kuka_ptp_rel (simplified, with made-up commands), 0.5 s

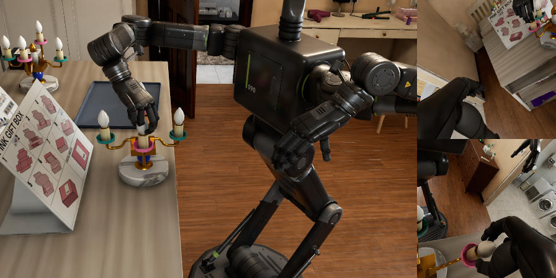R joints 95 35 -85 91 124 -79 -56, 419 -74 1101, -2 -4 -100, -37 93 -3, 35, tips 15 22 124, 24 71 125, 6 72 125, -10 41 66, -22 39 60. L joints 69 120 -39 140 117 -64 9, 237 341 1183, 1 0 -100, -94 33 -1, 96, tips 15 12 123, 21 -106 124, 4 -106 125, -13 -107 122, -28 -104 102. Torso joints 355. Base. Camera 799 811 1652, -48 -70 -52, -84 54 5

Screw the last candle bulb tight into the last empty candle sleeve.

R: PTP_REL {A1 0.02, A2 -7.92, A3 -0.80, A4 -10.39, A5 3.84, A6 -15.01, A7 -22.75}
L: PTP_REL {A1 -0.11, A2 -0.05, A3 0.08, A4 0.22, A5 -0.17, A6 0.11, A7 0.28}
SET_torso({t1 0.9})
